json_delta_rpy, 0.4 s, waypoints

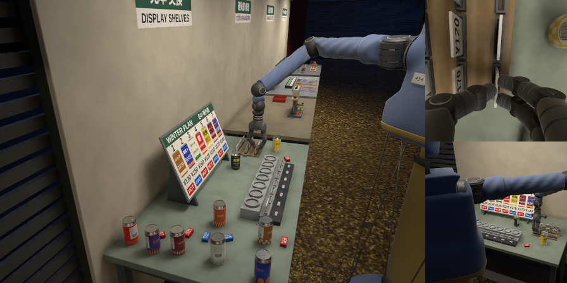R 435 -783 57, 0 0 -100, -76 65 0, 0, tips 0 -10 173, 15 10 176, -15 10 176. Base. Camera 1285 725 797, -32 -87 -38, -94 35 -1

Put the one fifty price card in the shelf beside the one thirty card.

{"arm": {"position": {"x": 3.9, "y": 10.1, "z": 25.5}, "rotation": {"roll": 0.0, "pitch": -0.1, "yaw": 0.0}, "thumb": {"thumb_x": 0.0, "thumb_y": 17.7, "thumb_z": -9.1}, "index": {"index_x": 0.0, "index_y": -15.4, "index_z": -7.0}, "middle": {"middle_x": 0.0, "middle_y": -14.2, "middle_z": -6.4}}}
